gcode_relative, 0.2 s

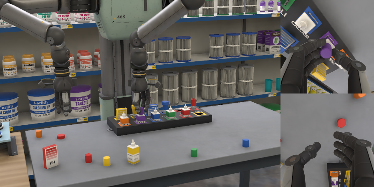R 286 -362 137, 1 0 -100, -100 0 -1, 28, tips 0 -24 145, 23 22 147, 0 22 146, -23 22 146. L 267 -30 97, 0 -1 -100, 73 -68 0, 19, tips 0 17 145, 23 -12 146, 0 -20 147, -23 -12 145. Base. Camera 1869 -569 608, -92 31 -25, 33 94 -3

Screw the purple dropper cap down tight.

T2 G91 G1 X-1.0 Y0.0 Z-0.5 A0.1 B-0.5 C-25.3 S3.3
T2 M100 (thumb) 0.0 -1.1 -0.7
T2 M100 (middle) 0.0 1.0 -0.4
